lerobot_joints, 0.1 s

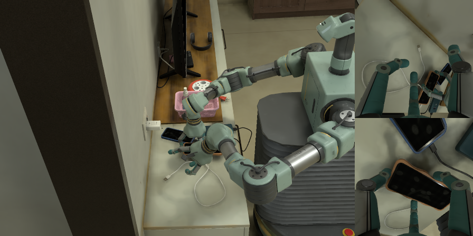R joints 63 18 -65 83 106 -125 -80, 539 -93 42, -1 0 -100, -100 0 1, 96, tips 0 -61 149, 44 29 148, -47 27 147. L joints 87 39 -97 113 -147 75 38, 567 112 139, 51 -22 -83, 75 -36 56, 68, tips 0 85 146, 18 -10 147, -18 -10 147. Torso joints 23. Base. Camera 506 1217 1280, 6 -77 -63, -100 -2 -7
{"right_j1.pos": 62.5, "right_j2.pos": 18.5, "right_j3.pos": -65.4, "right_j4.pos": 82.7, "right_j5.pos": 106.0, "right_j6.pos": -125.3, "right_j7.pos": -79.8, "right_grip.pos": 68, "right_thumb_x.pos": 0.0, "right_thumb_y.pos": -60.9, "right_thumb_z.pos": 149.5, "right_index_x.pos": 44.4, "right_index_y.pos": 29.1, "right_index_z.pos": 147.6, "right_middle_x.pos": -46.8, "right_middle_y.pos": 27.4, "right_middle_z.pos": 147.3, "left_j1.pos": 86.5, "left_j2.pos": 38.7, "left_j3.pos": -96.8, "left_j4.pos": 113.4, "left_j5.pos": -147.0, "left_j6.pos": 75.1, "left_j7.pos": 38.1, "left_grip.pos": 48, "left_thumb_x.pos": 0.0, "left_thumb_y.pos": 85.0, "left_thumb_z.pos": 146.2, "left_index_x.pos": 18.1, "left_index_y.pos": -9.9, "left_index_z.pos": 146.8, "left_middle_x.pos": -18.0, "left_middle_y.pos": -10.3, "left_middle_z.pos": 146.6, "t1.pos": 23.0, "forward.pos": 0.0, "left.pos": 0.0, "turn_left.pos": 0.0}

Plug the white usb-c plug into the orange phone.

{"right_j1.pos": 60.0, "right_j2.pos": 18.5, "right_j3.pos": -64.2, "right_j4.pos": 82.1, "right_j5.pos": 102.8, "right_j6.pos": -123.8, "right_j7.pos": -85.7, "right_grip.pos": 57, "right_thumb_x.pos": 0.0, "right_thumb_y.pos": -43.0, "right_thumb_z.pos": 149.8, "right_index_x.pos": 23.1, "right_index_y.pos": 17.3, "right_index_z.pos": 144.4, "right_middle_x.pos": -24.9, "right_middle_y.pos": 16.3, "right_middle_z.pos": 144.2, "left_j1.pos": 86.6, "left_j2.pos": 38.7, "left_j3.pos": -96.9, "left_j4.pos": 113.4, "left_j5.pos": -147.0, "left_j6.pos": 75.2, "left_j7.pos": 38.0, "left_grip.pos": 48, "left_thumb_x.pos": 0.0, "left_thumb_y.pos": 84.1, "left_thumb_z.pos": 146.0, "left_index_x.pos": 18.1, "left_index_y.pos": -10.0, "left_index_z.pos": 146.8, "left_middle_x.pos": -18.1, "left_middle_y.pos": -9.9, "left_middle_z.pos": 146.5, "t1.pos": 23.1, "forward.pos": -0.1, "left.pos": 0.0, "turn_left.pos": 0.0}
